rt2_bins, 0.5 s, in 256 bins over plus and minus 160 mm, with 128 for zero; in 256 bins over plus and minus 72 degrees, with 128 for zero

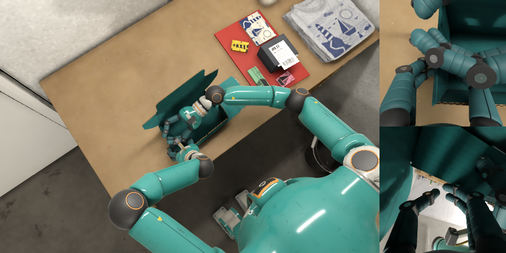R 511 129 107, -1 93 -36, -88 -18 -44, 8, tips 0 -14 145, 12 8 145, -12 13 147. L 477 115 40, 60 3 -80, 4 -100 -1, 14, tips 0 14 143, 12 -17 145, -12 -17 145. Base. Camera 289 199 1112, 20 -15 -97, -61 -79 0

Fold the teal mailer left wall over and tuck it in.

0 128 128 125 128 128 128 229 128 128 128 128 133 130 128 128 128 128 128 128 128 128 128 254 128 128 128 128 128 128 128 128 128 128 128 128
